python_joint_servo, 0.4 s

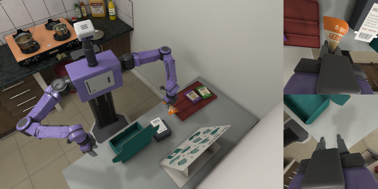R joints 76 59 115 112 -59 -109 17, 509 -214 204, 20 17 -96, 92 -38 13, 40. L joints 97 83 82 115 -55 -108 66, 435 384 136, 0 1 -100, 1 -100 -1, 19. Torso joints 753. Base. Camera 979 -161 1215, -54 31 -78, 50 86 -1
right.servo_j([1.333, 1.036, 2.008, 1.953, -1.037, -1.902, 0.295])
right.gripper.move(0.040)
left.servo_j([1.700, 1.452, 1.423, 1.999, -0.968, -1.885, 1.160])
left.gripper.move(0.019)
torso.move(0.753)
base.move(0.000, 0.000, 0.000)

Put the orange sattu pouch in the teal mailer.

right.servo_j([1.332, 1.039, 2.009, 1.954, -1.037, -1.900, 0.292])
left.servo_j([1.660, 1.130, 1.470, 2.047, -0.952, -1.861, 1.563])
left.gripper.move(0.018)
